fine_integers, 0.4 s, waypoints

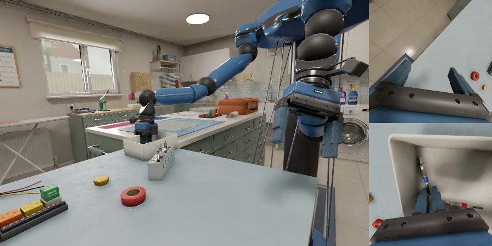R 715 -11 19, 12 14 -98, -66 -73 -18, 12. L 442 459 143, 42 27 -87, 87 -39 30, 94. Camera 775 722 256, -30 -94 -17, -95 31 -4
71468,-1106,1895,-27693,10678,-975,1243,44228,45910,14285,24768,17236,8020,9400

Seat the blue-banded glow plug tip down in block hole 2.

71497,-1056,1847,-27689,10682,-967,0,44243,45907,14280,24768,17238,8017,9400
